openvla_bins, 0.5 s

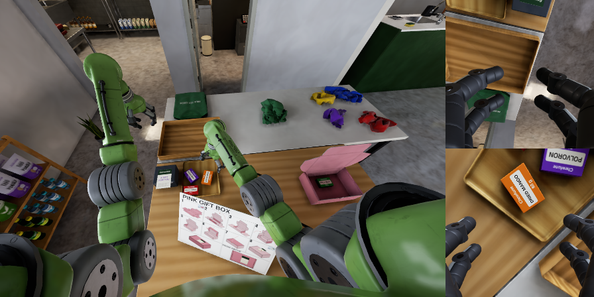R -51 75 805, -8 61 79, -75 -56 35, 98, tips 18 -57 147, 18 57 146, -18 57 147, -18 -57 147. L -332 -116 636, -3 38 92, -95 26 -14, 36, tips 18 26 146, 18 -26 146, -18 -26 147, -18 26 146. Base. Camera 1645, 0 -59 -80

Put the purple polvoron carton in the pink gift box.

40 153 139 122 147 144 198 128 128 128 128 128 128 128 128 128 128 128 128 127 128 128 128 128 128 72 128 128 128 128 128 128 128 128 128 128 128 128 128 128 128
